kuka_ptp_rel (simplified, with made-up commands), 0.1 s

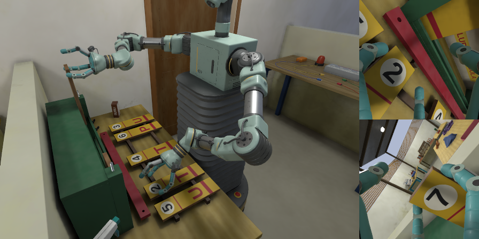R joints 90 45 -93 118 21 -89 -60, 670 -200 472, 100 -2 5, 5 0 -100, 86, tips 0 -59 147, 42 21 149, -42 21 149. L joints 64 47 -111 122 19 -89 -49, 517 212 93, 82 -1 -57, 57 -1 82, 102, tips 0 59 147, 51 -30 147, -51 -29 146. Torso joints 333. Base. Camera 729 764 764, -44 -71 -55, -85 53 0

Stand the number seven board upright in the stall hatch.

R: PTP_REL {A1 0.02, A2 -0.35, A3 -0.22, A4 -1.21, A5 -0.55, A6 1.06, A7 -0.09}
R: GRIP(70.6)
L: PTP_REL {A1 -0.01, A2 -0.01, A3 -0.01, A4 -0.06, A5 -0.03, A6 0.06, A7 -0.01}
L: GRIP(101.7)
